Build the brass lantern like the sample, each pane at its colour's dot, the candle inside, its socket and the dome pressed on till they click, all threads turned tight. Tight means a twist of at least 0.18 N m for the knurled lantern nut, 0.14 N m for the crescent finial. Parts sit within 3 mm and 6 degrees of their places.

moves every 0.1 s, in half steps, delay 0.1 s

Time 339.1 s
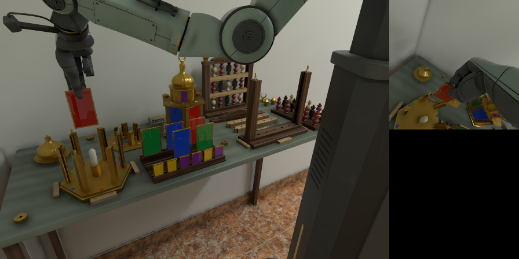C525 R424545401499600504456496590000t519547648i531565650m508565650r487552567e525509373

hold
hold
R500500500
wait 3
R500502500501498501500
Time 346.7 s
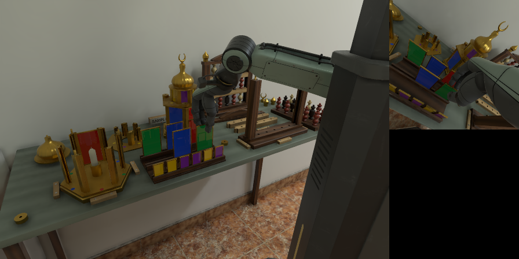C525 R509579420500600500452500588018t519538649i530575650m508574650r487548580e608530366

Rt500503500i501497500m500496500
Rt500505500i501495500m500494500
Ri500495500m500494500
Rt500505500i500494500m500494500
Rt500504500i500495500m500494500
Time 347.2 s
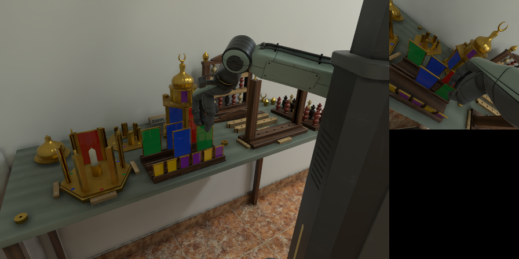C525 R509579420500600500452500588008t519542649i531570650m508568650r487548580e608530366

Rt500504500i500494500m500494500
Rt500500499m500498499
Rt501506498i499498499m500497498r500500499
Rt501512496i499497498m499495497r500500496
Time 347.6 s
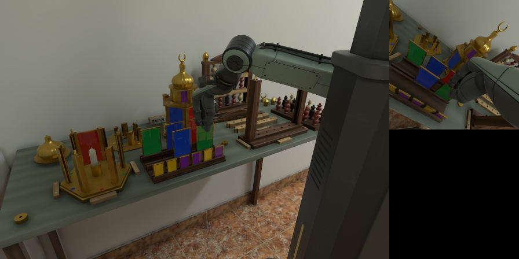C525 R509579420500600500452500588002t519543649i531564650m508564651r487548580e608530366

Rt502517494i498495497m499493496
Rt502515495r500500496
Rm500492496r500500497
Ri499494498r500500497
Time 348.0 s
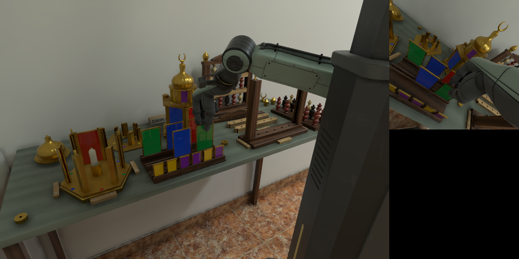C525 R509579420500600500452500588000t519546648i530565649m508564650r487548575e608530366

Rr500501497
Rr500501497
R500488500
R500466500t501514496r500501497
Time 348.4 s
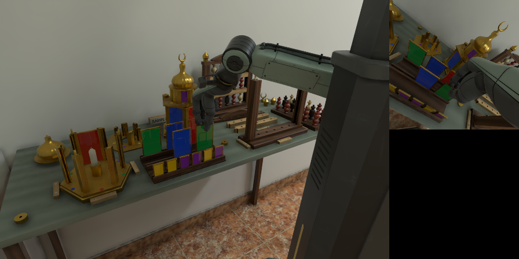C525 R509579420500600500452500588000t520546648i530565650m509564650r487549571e608530366

R501442493500498500500
R503424479500492500500
R490416461500484500500t501514495r500501498
R464418442500476500500
